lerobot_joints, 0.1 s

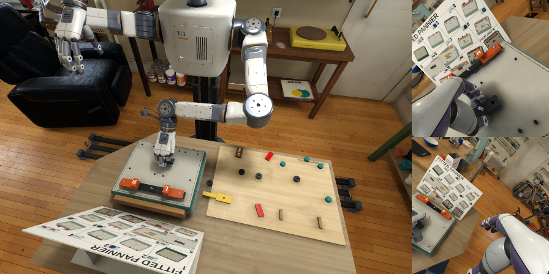R joints 114 69 -68 128 -87 101 -122, 407 -265 451, 0 0 -100, 100 0 0, 96, tips 15 -12 123, 21 106 124, 4 106 125, -13 107 122, -28 104 102. L joints 71 14 -96 104 31 -86 95, 502 -50 83, 2 -1 -100, -100 1 -2, 19, tips 14 -30 124, 23 -64 125, 6 -64 125, -10 -43 56, -22 -41 51. Torso joints 784. Base. Camera 889 216 772, -61 -14 -78, -21 98 -1
{"right_j1.pos": 114.1, "right_j2.pos": 69.2, "right_j3.pos": -67.9, "right_j4.pos": 127.8, "right_j5.pos": -87.5, "right_j6.pos": 100.7, "right_j7.pos": -122.0, "right_grip.pos": 100, "right_thumb_x.pos": 15.0, "right_thumb_y.pos": -12.0, "right_thumb_z.pos": 123.1, "right_index_x.pos": 21.1, "right_index_y.pos": 105.7, "right_index_z.pos": 124.2, "right_middle_x.pos": 4.0, "right_middle_y.pos": 106.3, "right_middle_z.pos": 125.3, "right_ring_x.pos": -12.5, "right_ring_y.pos": 106.7, "right_ring_z.pos": 121.6, "right_little_x.pos": -28.1, "right_little_y.pos": 104.4, "right_little_z.pos": 102.2, "left_j1.pos": 70.9, "left_j2.pos": 13.7, "left_j3.pos": -95.9, "left_j4.pos": 103.6, "left_j5.pos": 31.2, "left_j6.pos": -86.3, "left_j7.pos": 94.6, "left_grip.pos": 20, "left_thumb_x.pos": 14.1, "left_thumb_y.pos": -30.0, "left_thumb_z.pos": 123.8, "left_index_x.pos": 22.9, "left_index_y.pos": -64.2, "left_index_z.pos": 125.0, "left_middle_x.pos": 5.8, "left_middle_y.pos": -64.4, "left_middle_z.pos": 124.6, "left_ring_x.pos": -9.8, "left_ring_y.pos": -43.2, "left_ring_z.pos": 55.5, "left_little_x.pos": -22.1, "left_little_y.pos": -41.5, "left_little_z.pos": 51.0, "t1.pos": 783.6, "forward.pos": 0.0, "left.pos": 0.0, "turn_left.pos": 0.0}

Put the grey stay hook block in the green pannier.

{"right_j1.pos": 114.1, "right_j2.pos": 69.2, "right_j3.pos": -67.9, "right_j4.pos": 127.8, "right_j5.pos": -87.5, "right_j6.pos": 100.7, "right_j7.pos": -122.0, "right_grip.pos": 100, "right_thumb_x.pos": 14.9, "right_thumb_y.pos": -12.0, "right_thumb_z.pos": 123.1, "right_index_x.pos": 21.1, "right_index_y.pos": 105.6, "right_index_z.pos": 124.3, "right_middle_x.pos": 3.9, "right_middle_y.pos": 106.3, "right_middle_z.pos": 125.3, "right_ring_x.pos": -12.6, "right_ring_y.pos": 106.7, "right_ring_z.pos": 121.6, "right_little_x.pos": -28.1, "right_little_y.pos": 104.4, "right_little_z.pos": 102.2, "left_j1.pos": 70.9, "left_j2.pos": 13.7, "left_j3.pos": -95.9, "left_j4.pos": 103.6, "left_j5.pos": 31.1, "left_j6.pos": -86.3, "left_j7.pos": 94.7, "left_grip.pos": 6, "left_thumb_x.pos": 14.1, "left_thumb_y.pos": -29.0, "left_thumb_z.pos": 123.8, "left_index_x.pos": 22.9, "left_index_y.pos": -63.2, "left_index_z.pos": 125.0, "left_middle_x.pos": 5.8, "left_middle_y.pos": -63.4, "left_middle_z.pos": 124.6, "left_ring_x.pos": -9.9, "left_ring_y.pos": -43.5, "left_ring_z.pos": 55.4, "left_little_x.pos": -21.8, "left_little_y.pos": -41.5, "left_little_z.pos": 50.9, "t1.pos": 783.5, "forward.pos": 0.0, "left.pos": -0.1, "turn_left.pos": 0.0}
